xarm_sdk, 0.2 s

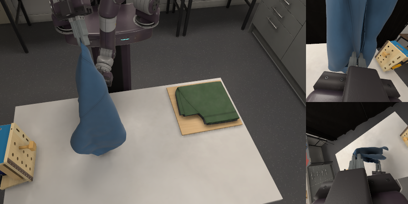R 508 -84 643, 65 16 -74, -21 -90 -38, 3. L 468 -93 311, 90 -33 -30, -34 -94 0, 8. Base. Camera 1116 -8 1139, -58 15 -80, 18 98 5
right.set_servo_cartesian([507.7, -83.8, 642.8, -153.2, -33.5, -29.0])
right.set_gripper_position(31)
left.set_servo_cartesian([467.7, -93.2, 311.5, -179.8, -72.5, -20.1])
left.set_gripper_position(71)
base.move(0.0, 0.0, 0.0)

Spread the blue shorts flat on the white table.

right.set_servo_cartesian([507.5, -83.7, 643.6, -153.1, -33.7, -29.0])
right.set_gripper_position(45)
left.set_servo_cartesian([467.6, -93.2, 311.6, -179.9, -72.6, -20.1])
left.set_gripper_position(56)
base.move(-0.2, 0.0, 0.0)
